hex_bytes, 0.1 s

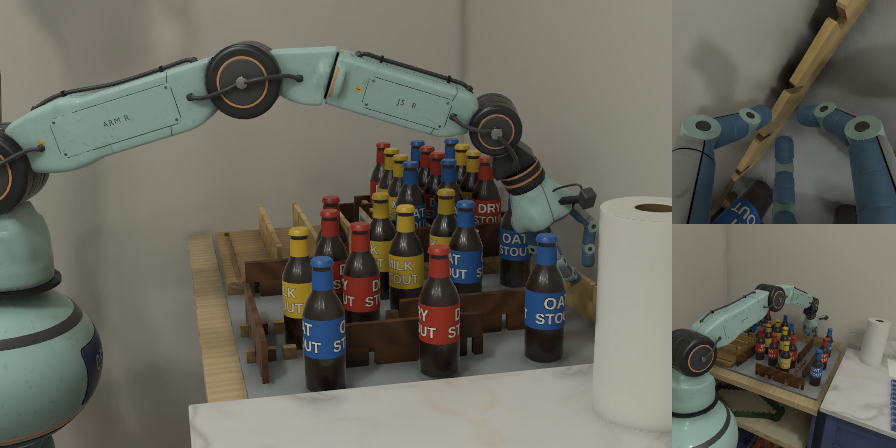R 337 418 1331, 49 86 9, -85 50 -15, 26, tips 0 -21 147, 18 11 146, -18 11 147. Base. Camera 511, -1 25 97, 100 3 0

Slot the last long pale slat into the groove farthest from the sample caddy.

801803822800800800D2A800800800800800800800800800800800800
